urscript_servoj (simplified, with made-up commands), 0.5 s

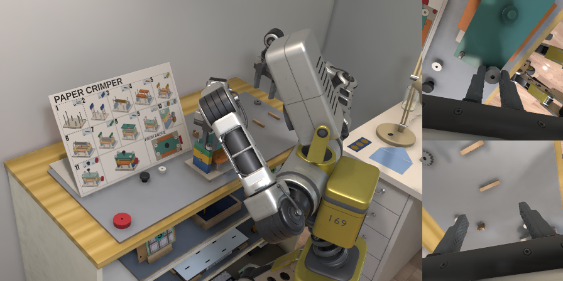R joints 119 86 -99 90 -88 110 -55, 359 -518 169, 0 1 -100, -86 51 0, 80. L joints 130 -16 -122 75 -37 68 159, 387 -124 133, 0 0 -100, -100 -1 0, 23. Torso joints 327. Base. Camera -96 1053 1016, 31 -77 -56, -89 -44 10
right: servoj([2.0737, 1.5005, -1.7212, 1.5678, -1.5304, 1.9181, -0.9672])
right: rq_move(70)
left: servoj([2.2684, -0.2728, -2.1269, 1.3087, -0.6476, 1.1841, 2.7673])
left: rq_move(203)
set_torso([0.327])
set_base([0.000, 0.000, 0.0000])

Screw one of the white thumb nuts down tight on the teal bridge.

left: servoj([2.1297, -0.2078, -1.9582, 1.3033, -0.8826, 1.2973, 1.8145])
left: rq_move(254)
set_base([0.000, 0.000, 0.0002])
